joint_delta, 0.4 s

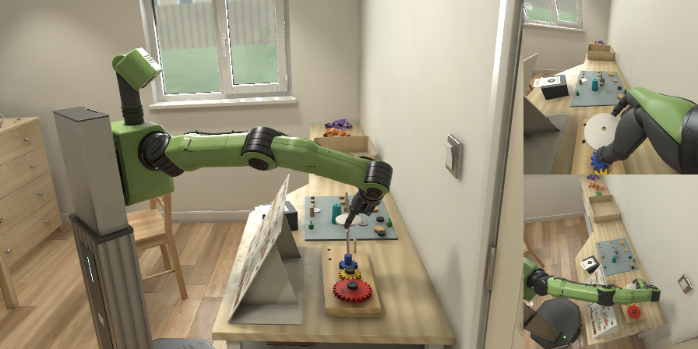R joints -46 109 44 81 110, 407 -574 194, -15 41 -90, 94 35 0, 41, tips 15 9 125, 15 85 125, 7 45 62, -10 42 56. Torso joints 620. Base. Camera -492 -1329 737, 58 75 -32, 77 -63 -6

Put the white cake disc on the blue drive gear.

R493490508484492485t501514499i501486499m500500500r500500500 B500500500
